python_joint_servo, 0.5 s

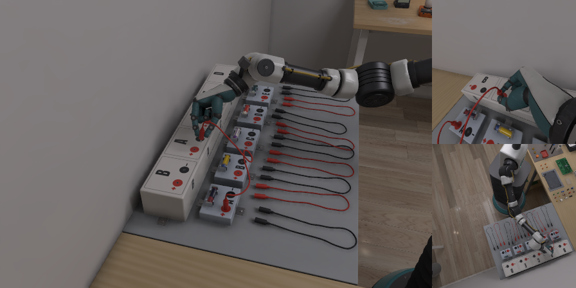R joints 47 40 58 57 -54 26, 665 -518 956, 47 56 -68, 79 -60 6, 1, tips 15 35 124, 16 58 126, 7 45 63, -10 43 56, -22 42 51. Torso joints 314. Base. Camera 984 242 1576, -33 -71 -63, -90 44 -2
arm.servo_j([0.816, 0.699, 1.018, 0.995, -0.937, 0.460])
arm.gripper.move(0.001)
arm.move_thumb(0.015, 0.035, 0.124)
arm.move_index(0.016, 0.058, 0.126)
arm.move_middle(0.007, 0.045, 0.063)
arm.move_ring(-0.010, 0.043, 0.056)
arm.move_little(-0.022, 0.042, 0.051)
torso.move(0.314)
base.move(0.000, 0.000, 0.000)

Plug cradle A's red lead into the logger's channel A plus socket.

arm.servo_j([0.939, 0.632, 0.857, 0.856, -0.945, 0.512])
arm.gripper.move(0.000)
arm.move_thumb(0.016, 0.044, 0.121)
arm.move_index(0.017, 0.049, 0.123)
arm.move_little(-0.022, 0.042, 0.050)
base.move(0.000, 0.000, -0.001)
